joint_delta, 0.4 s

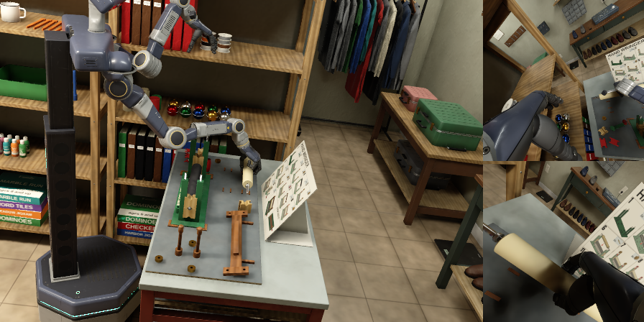R joints 12 49 -31 45 6 -65 36, 675 -233 74, -11 5 -99, 91 -39 -12, 34, tips 15 23 124, 23 72 125, 5 72 125, -10 40 59, -21 40 54. L joints -60 98 34 80 -74 -111 -14, 483 16 556, 0 0 -100, -100 0 0, 96, tips 15 12 123, 21 -106 124, 4 -106 125, -13 -107 122, -28 -104 102. Torso joints 668. Base. Camera -234 -1926 1114, 41 79 -46, 91 -39 14

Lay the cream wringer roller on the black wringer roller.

R519561501610532342480486t505544480i498474492m500476490r499501497l500501497 L500501499500499499499500 T499 B500500500
